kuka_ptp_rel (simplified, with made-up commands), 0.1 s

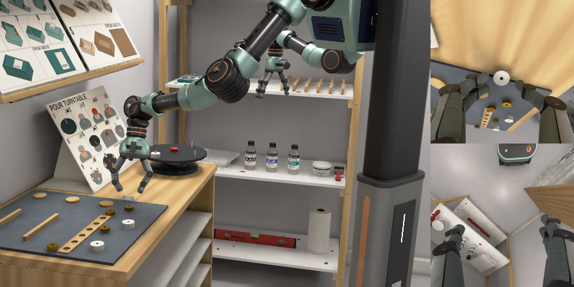R joints 37 -7 72 -6 -109 -88, 594 -181 227, 0 0 -100, 0 100 0, 126, tips 0 -75 146, 12 74 147, -12 74 147. L joints 6 38 61 21 -81 37, 357 605 42, -21 26 -94, -64 -77 -7, 44, tips 0 31 145, 12 -30 147, -12 -30 147. Torso joints 936. Base. Camera -1066 1407 595, 76 -60 -25, -61 -79 3

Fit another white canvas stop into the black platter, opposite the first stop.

L: PTP_REL {A1 0.38, A2 -0.33, A3 -1.27, A4 -0.33, A5 0.89, A6 -0.40}
